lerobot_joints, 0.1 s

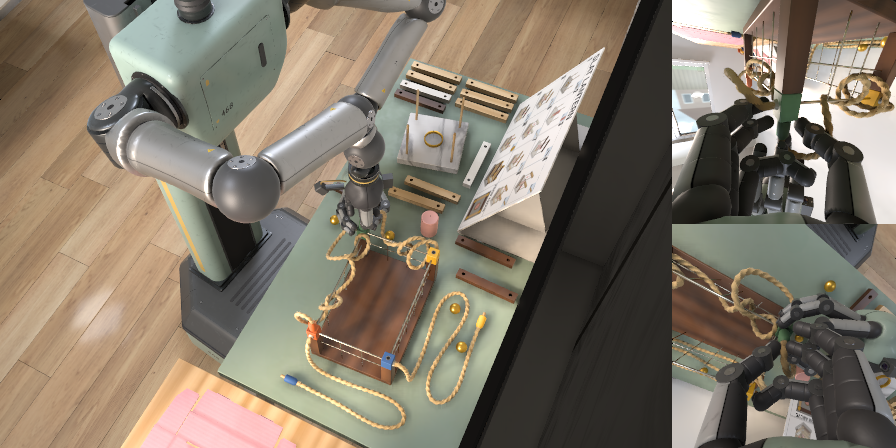R joints 111 9 -110 112 -69 15 56, 416 -2 165, -2 -3 -100, -71 70 0, 3, tips 0 -12 145, 23 19 147, 0 9 146, -23 -21 97. L joints 50 52 -120 125 47 -3 -51, 411 2 130, 59 -81 -4, 81 59 -3, 23, tips 0 21 145, 23 -25 146, 0 -19 147, -23 22 97. Torso joints 720. Base. Camera 905 -639 1442, -35 39 -85, 81 59 -6
{"right_j1.pos": 111.4, "right_j2.pos": 9.5, "right_j3.pos": -109.5, "right_j4.pos": 112.2, "right_j5.pos": -68.8, "right_j6.pos": 15.0, "right_j7.pos": 56.2, "right_grip.pos": 3, "right_thumb_x.pos": 0.0, "right_thumb_y.pos": -11.6, "right_thumb_z.pos": 145.5, "right_index_x.pos": 23.0, "right_index_y.pos": 19.2, "right_index_z.pos": 146.9, "right_middle_x.pos": 0.0, "right_middle_y.pos": 9.4, "right_middle_z.pos": 145.7, "right_ring_x.pos": -23.0, "right_ring_y.pos": -21.5, "right_ring_z.pos": 96.9, "left_j1.pos": 50.1, "left_j2.pos": 51.9, "left_j3.pos": -120.0, "left_j4.pos": 124.7, "left_j5.pos": 47.4, "left_j6.pos": -3.0, "left_j7.pos": -51.1, "left_grip.pos": 18, "left_thumb_x.pos": 0.0, "left_thumb_y.pos": 21.0, "left_thumb_z.pos": 144.7, "left_index_x.pos": 23.0, "left_index_y.pos": -24.5, "left_index_z.pos": 146.5, "left_middle_x.pos": 0.0, "left_middle_y.pos": -19.4, "left_middle_z.pos": 146.8, "left_ring_x.pos": -23.0, "left_ring_y.pos": 21.6, "left_ring_z.pos": 97.2, "t1.pos": 720.1, "forward.pos": 0.0, "left.pos": 0.0, "turn_left.pos": 0.0}

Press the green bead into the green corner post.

{"right_j1.pos": 111.3, "right_j2.pos": 9.4, "right_j3.pos": -109.6, "right_j4.pos": 112.2, "right_j5.pos": -68.8, "right_j6.pos": 14.9, "right_j7.pos": 56.2, "right_grip.pos": 0, "right_thumb_x.pos": 0.0, "right_thumb_y.pos": -9.4, "right_thumb_z.pos": 144.9, "right_index_x.pos": 23.0, "right_index_y.pos": 19.3, "right_index_z.pos": 146.9, "right_middle_x.pos": 0.0, "right_middle_y.pos": 4.4, "right_middle_z.pos": 143.9, "right_ring_x.pos": -23.0, "right_ring_y.pos": -21.5, "right_ring_z.pos": 97.6, "left_j1.pos": 49.4, "left_j2.pos": 56.0, "left_j3.pos": -121.4, "left_j4.pos": 127.0, "left_j5.pos": 47.6, "left_j6.pos": -0.2, "left_j7.pos": -52.5, "left_grip.pos": 18, "left_thumb_x.pos": 0.0, "left_thumb_y.pos": 20.6, "left_thumb_z.pos": 144.4, "left_index_x.pos": 23.0, "left_index_y.pos": -24.2, "left_index_z.pos": 146.4, "left_middle_x.pos": 0.0, "left_middle_y.pos": -19.8, "left_middle_z.pos": 146.9, "left_ring_x.pos": -23.0, "left_ring_y.pos": 21.6, "left_ring_z.pos": 98.3, "t1.pos": 720.1, "forward.pos": 0.0, "left.pos": 0.0, "turn_left.pos": 0.0}
